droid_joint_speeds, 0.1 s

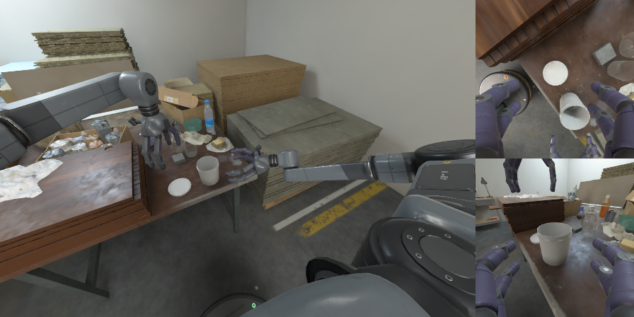R joints 78 84 -118 105 19 35 134, 632 -270 120, 54 80 -26, 83 -56 0, 137, tips 22 -78 176, 22 78 176, -22 79 177, -22 -78 176. L joints 101 15 -101 55 -76 89 5, 717 -4 234, 0 0 -100, 83 -56 0, 128, tips 22 74 176, 22 -74 176, -22 -74 176, -22 73 176. Torso joints 577. Camera 125 -38 656, 67 -34 -66, -45 -89 0

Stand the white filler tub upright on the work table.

done
